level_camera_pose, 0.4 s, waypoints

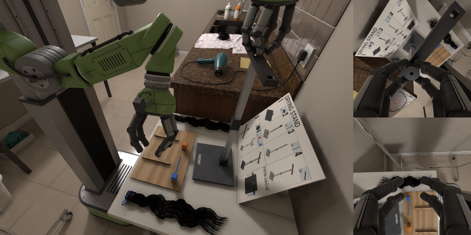R -61 329 268, -12 91 -41, -96 0 28, 32, tips 18 -24 146, 18 24 147, -18 24 147, -18 -24 147. L 207 134 425, 0 100 1, -91 1 -42, 10, tips 18 12 147, 18 -14 147, -18 -13 148, -18 11 148. Base. Camera 650, 0 65 76, 100 0 0
R485582317488591459404500528032t500500500i500500500m500500500r500500500 L552534356500600501409501458010t500500500i500500500m500500500r500500500 B500500500

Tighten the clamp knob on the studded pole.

Ri500500499m500500499r500500499 L552534356500600501409501458000t500494499i500504498m500508498r500496498
